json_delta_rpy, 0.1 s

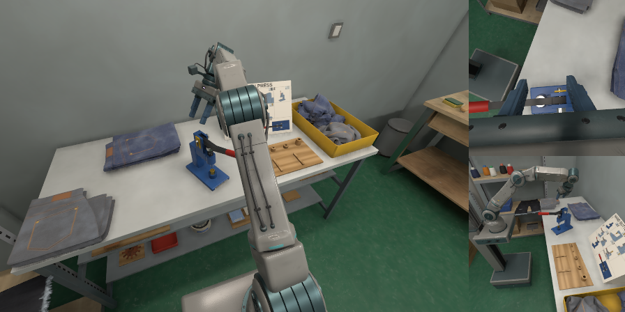R 648 58 341, -26 52 -82, 89 45 0, 55. Base. Head -18 43. Camera 2 125 745, 69 -22 -69, -31 -95 0

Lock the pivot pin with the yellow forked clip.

{"arm": {"position": {"x": -0.8, "y": -0.4, "z": 2.2}}}
